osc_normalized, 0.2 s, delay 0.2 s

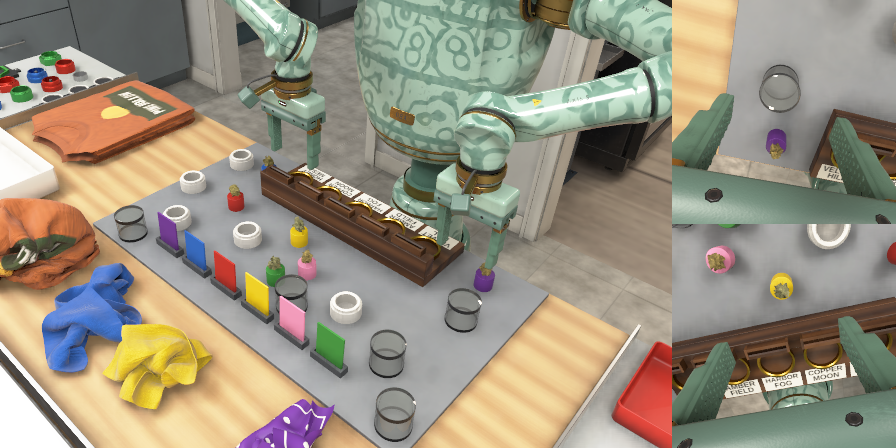R 409 -49 1071, -1 0 -100, -1 -100 1, 81. L 404 312 1046, 0 1 -100, 0 -100 -1, 75. Base. Camera 1089 627 1646, -61 -51 -61, -66 76 2

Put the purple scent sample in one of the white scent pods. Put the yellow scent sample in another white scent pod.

[0.003, 0.006, -0.272, -0.007, 0.000, -0.004, -0.01, -0.218, -0.023, -0.176, -0.001, 0.001, -0.005, -0.12, 0.000, 0.000, 0.000]
